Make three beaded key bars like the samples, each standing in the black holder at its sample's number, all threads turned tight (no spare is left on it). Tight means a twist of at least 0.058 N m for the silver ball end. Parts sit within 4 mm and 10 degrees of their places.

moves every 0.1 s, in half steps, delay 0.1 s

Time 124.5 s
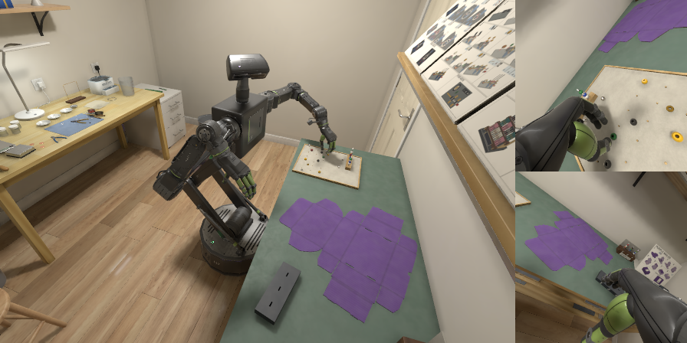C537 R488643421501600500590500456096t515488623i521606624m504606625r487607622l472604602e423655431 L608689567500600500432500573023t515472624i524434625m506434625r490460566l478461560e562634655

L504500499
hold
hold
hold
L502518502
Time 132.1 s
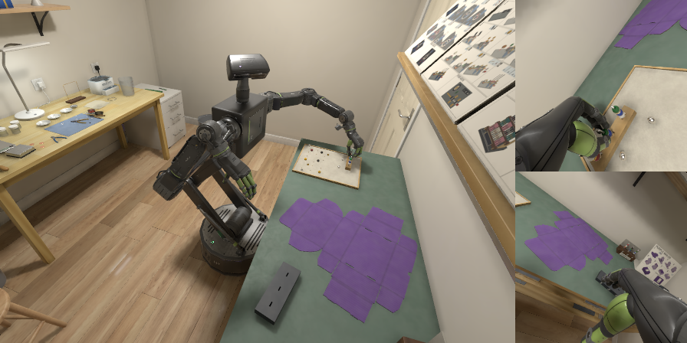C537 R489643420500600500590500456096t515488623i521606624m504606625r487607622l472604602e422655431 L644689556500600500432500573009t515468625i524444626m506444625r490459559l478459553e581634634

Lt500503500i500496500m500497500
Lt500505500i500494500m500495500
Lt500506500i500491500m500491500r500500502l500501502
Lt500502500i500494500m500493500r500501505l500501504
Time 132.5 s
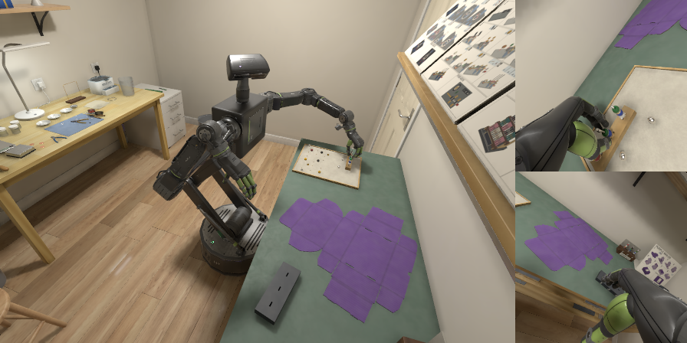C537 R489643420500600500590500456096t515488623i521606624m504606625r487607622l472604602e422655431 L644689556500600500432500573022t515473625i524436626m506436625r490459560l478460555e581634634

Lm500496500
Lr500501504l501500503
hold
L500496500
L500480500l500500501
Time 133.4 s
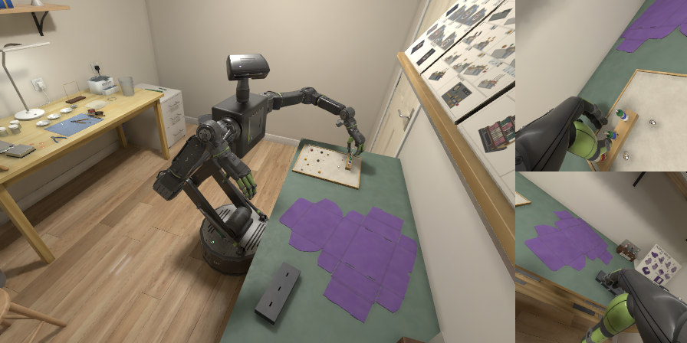C537 R489643420500600500590500456096t515488623i521606624m504606625r487607622l472604602e422655431 L644681556500600500432500573023t515473625i524434626m506434625r491460565l479460559e581632634

L500472502
hold
L500496500
hold
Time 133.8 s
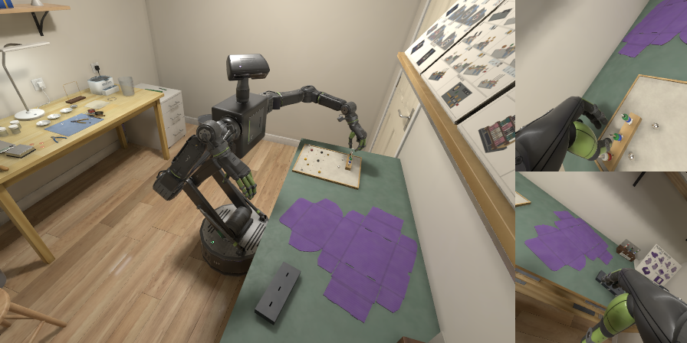C537 R489643420500600500590500456096t515488623i521606624m504606625r487607622l472604602e422655431 L644677556500600500432500573023t515473625i524434626m506434625r491460565l479460559e581631634

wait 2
Lt500504501i500494501m500504497
Lt500516502i498481502m499516486
Lt500529500i496470500m499523467
Lt500533498i492469497m500517461
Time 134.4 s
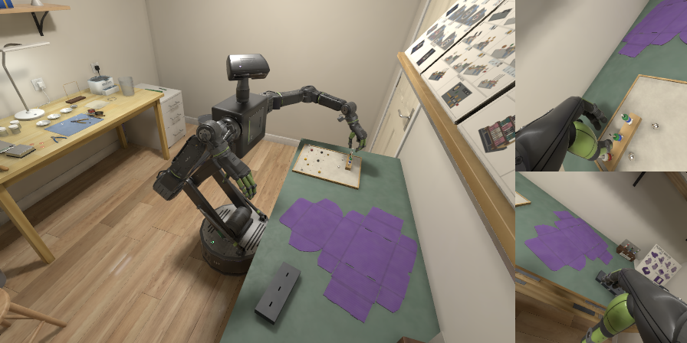C537 R489643420500600500590500456096t515488623i521606624m504606625r487607622l472604602e422655431 L644677556500600500432500573040t515488627i522415628m505452608r491460565l479460559e581631634

Lt500524496i494480496m501506470
Li496491497m501500485
Lt500504499
Lm500499496
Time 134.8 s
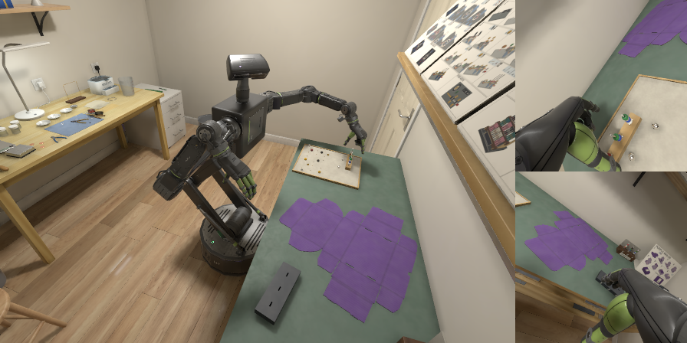C537 R489643420500600500590500456096t515488623i521606624m504606625r487607622l472604602e422655431 L644677556500600500432500573070t515512623i516395624m506458578r491460565l479460559e581631634

hold
Lm500499498
hold
Lt500496501i500508502
L495492503500502500500t500489501i500518497
L492486507500506500500t500487501i500517496
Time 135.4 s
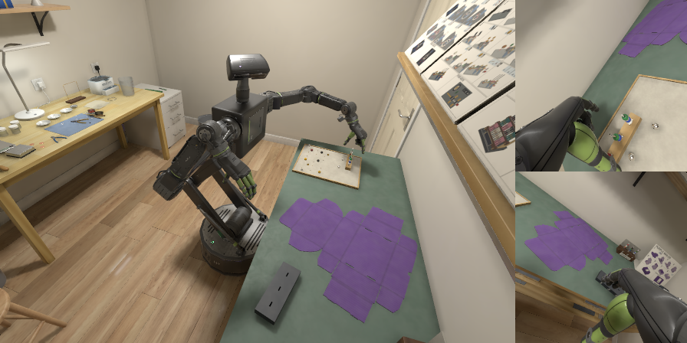C537 R489643420500600500590500456096t515488623i521606624m504606625r487607622l472604602e422655431 L644677556500600500432500573066t515509624i515400625m506456574r491460565l479460559e581631634

L487492512500514500500t500489498i500514487
L482504515500520500500t500490493i501512486
L478514518500522500500t500488485i501511489
L478516518500522500500t500489485i501510495
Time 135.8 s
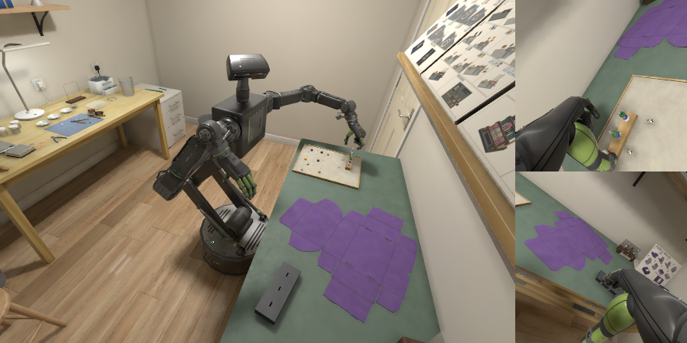C537 R488643420500600500590500456096t515488623i521606624m504606625r487607622l472604602e422655431 L641676558500600500440500580038t515493620i516423610m506456574r491460565l479460559e579632637

Re500498500 L477516520500522500500t501489489e488500518
L476516517500522500500t501489495i500505500
L476514517500522502500t501490498i500505500
L478514518500522502500t500501500i500501500
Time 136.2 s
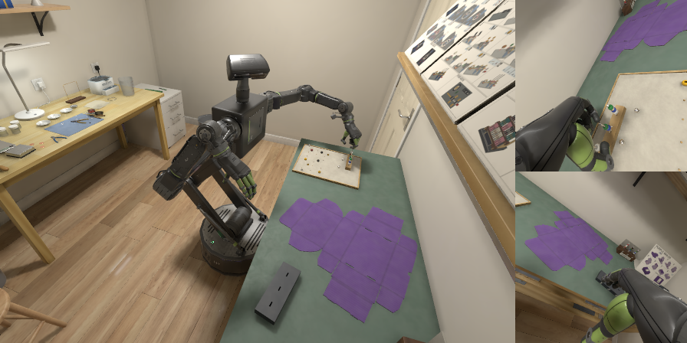C537 R488643421500600500590500456096t515488623i521606624m504606625r487607622l472604602e422655431 L636680562500600500454500589019t516478606i517431608m506456574r491460565l479460559e576632641

L480516518500522500500t500501500i501503499m500500497r500499498l500500498
L478516518500522500500t500499500i500501500m500500499r500500501l500500501
L478516518500522500500m500500501
L478514518500522500500t501496500
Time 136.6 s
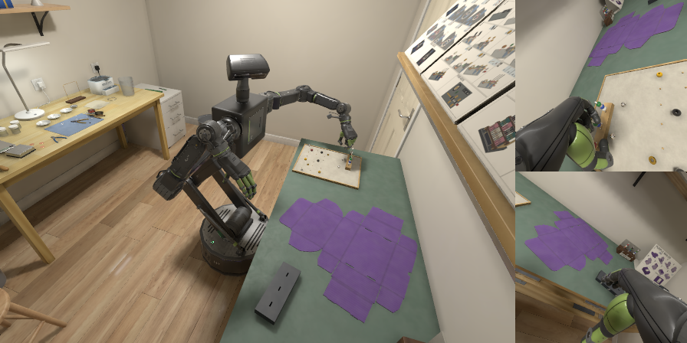C537 R489643421500600500590500456096t515488623i521606624m504606625r487607622l472604602e422655431 L632683566500600500469500595016t517476606i518434607m506457573r491460565l479461559e574634644

L478514516500522502500t500499500i500502500m500500501r499500500l500501500
L476516515500522502500t501497499i501504499m500500497r500500498l500500498
L478516518500522500500t500499500i500501500m500499500r500499500l500500499
L478516518500522500500t500497499i500502499m500500499r500499499l501500499
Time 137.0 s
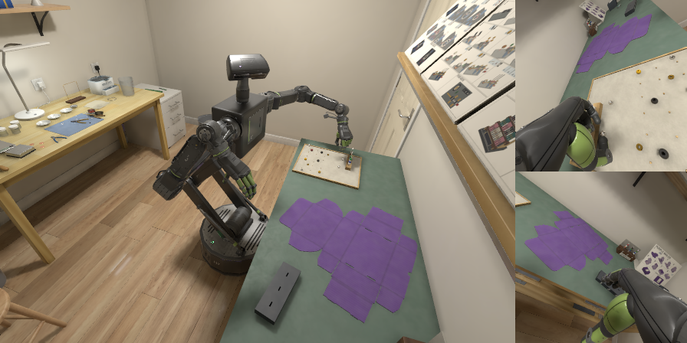C537 R488643421500600500590500456096t515488623i521606624m504606625r487607622l472604602e422655431 L627687569500600500485500599011t517473606i518436607m506457573r490460565l478461559e572635646

L478516518500522500500t500499501i499498501m500500502r500500501l501500501
L478516518500522500500l500500501
L478514518502522500500
L478514516502522502500
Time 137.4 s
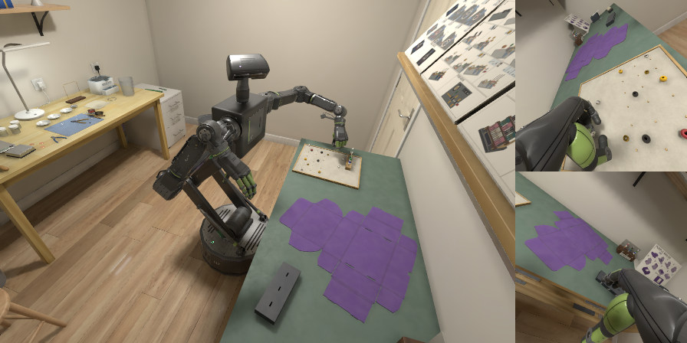C537 R488643421501600500590500456096t515488623i521606624m504606625r487607622l472604602e422655431 L622691573500600500502500600011t517471607i517434608m506457574r490460566l479461559e570636648

L479514514500520502500
L483512513500518500500
L490506508500512500500
L497502503
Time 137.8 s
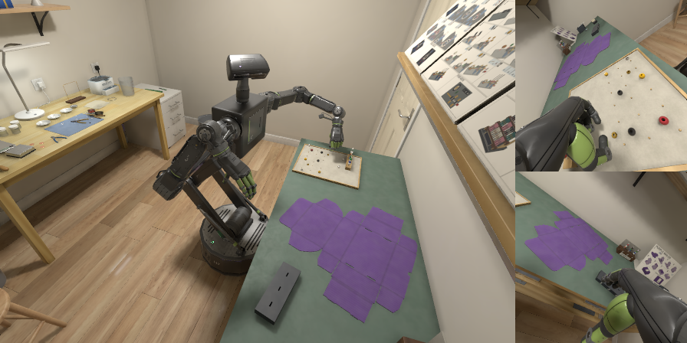C537 R488643421501600500590500456096t515488623i521606624m504606625r487607622l472604602e422655431 L618693576500600500516500599011t517472607i517434608m506457574r490460566l478461560e570637648

L500500502
hold
hold
L502520500
L504540501
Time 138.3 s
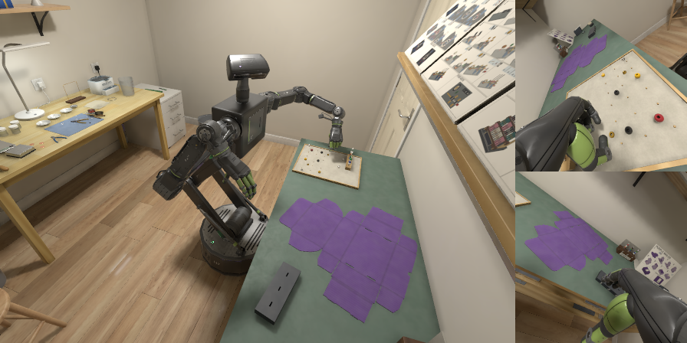C537 R488643421501600500590500456096t515488623i521606624m504606625r487607622l472604602e422655431 L618695576500600500517500599011t517472607i517434608m506457574r490460566l478461560e570637648

L504546501
L504540501
L502530500
L500522502
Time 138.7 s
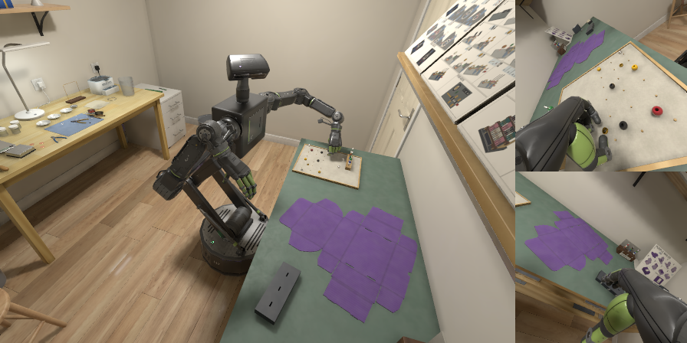C537 R489643421500600500590500456096t515488623i521606624m504606625r487607622l472604602e422655431 L619704576500600500517500599011t517472607i517434608m506457574r490460566l478461560e571640647

hold
hold
hold
Lt500495500i500505501
hold
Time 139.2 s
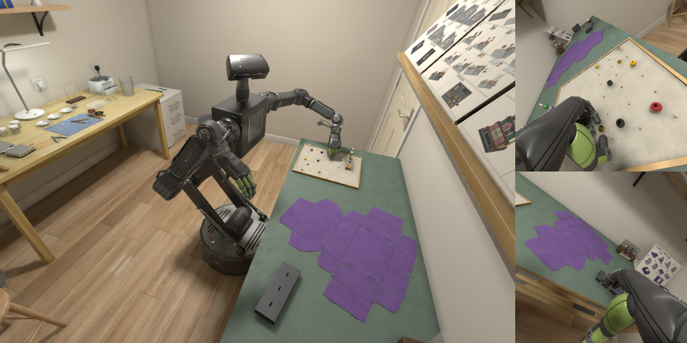C537 R488643421501600500590500456096t515488623i521606624m504606625r487607622l472604602e422655431 L619705576500600500517501599011t517471607i517434608m506457574r490460566l478461560e571640647

L500504502
L500504502i500505500
Lt500499500i500505500
Lt500498500
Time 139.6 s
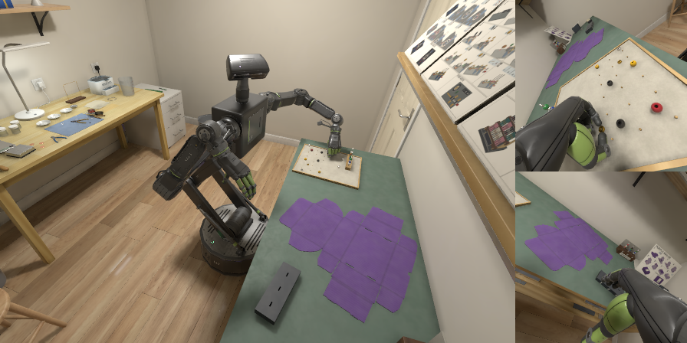C537 R488643420501600500590500456096t515488623i521606624m504606625r487607622l472604602e422655431 L619705576500600499517501599003t517466607i518441608m506457574r490460566l478461560e571640647

Lt500499500i500500501
Lt500500499i500502499m500500499r500500499l500500499
Lt501498498i501503498m500500497r500500497l501500497
hold
